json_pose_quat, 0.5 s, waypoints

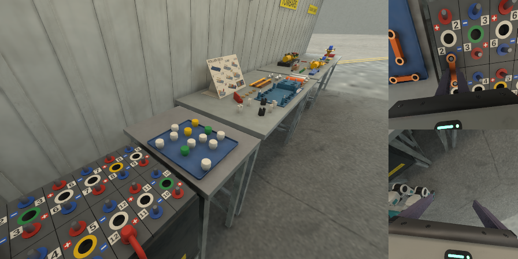R 302 -527 208, 0 0 -100, 0 -100 0, 128. L 326 419 52, 0 0 -100, 64 -77 0, 17. Base. Camera 158 -12 464, 83 -11 -54, -13 -99 0
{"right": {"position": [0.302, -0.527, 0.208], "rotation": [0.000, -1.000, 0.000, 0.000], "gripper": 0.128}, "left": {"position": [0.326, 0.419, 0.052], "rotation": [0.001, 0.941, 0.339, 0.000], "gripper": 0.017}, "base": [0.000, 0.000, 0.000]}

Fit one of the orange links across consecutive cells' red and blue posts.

{"left": {"position": [0.326, 0.419, 0.040], "gripper": 0.030}}
